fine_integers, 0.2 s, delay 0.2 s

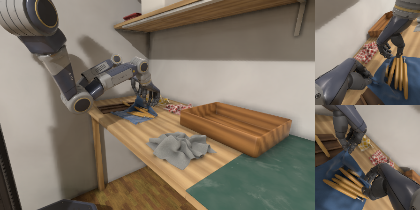R 549 -14 830, -9 7 -99, 94 33 -6, 18, tips 15 31 124, 21 64 125, 4 63 125, -13 64 122, -27 65 109. L 566 116 859, 1 -13 -99, -87 49 -7, 0, tips 13 -42 124, 22 -51 126, 4 -51 125, -13 -47 122, -28 -49 109. Base. Camera 74 -766 1070, 56 78 -27, 81 -58 1
54884,-1375,83024,-17523,-24689,-157,1791,1512,3063,12434,2102,6394,12503,408,6315,12532,-1274,6364,12179,-2748,6524,10943,56593,11589,85914,15513,-26601,1789,0,1288,-4214,12444,2237,-5139,12602,360,-5086,12476,-1258,-4654,12159,-2768,-4878,10901,0,0,0

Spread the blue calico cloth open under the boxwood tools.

53128,2108,81881,-17401,-23259,-68,1326,1471,3079,12441,2101,6241,12552,409,6326,12581,-1276,6350,12181,-2746,6496,10940,56561,11629,85918,14858,-26924,1757,0,1998,-7727,10554,1851,-3003,11582,524,-4152,12019,-1258,-4648,12159,-2776,-4925,10897,5,-19,1
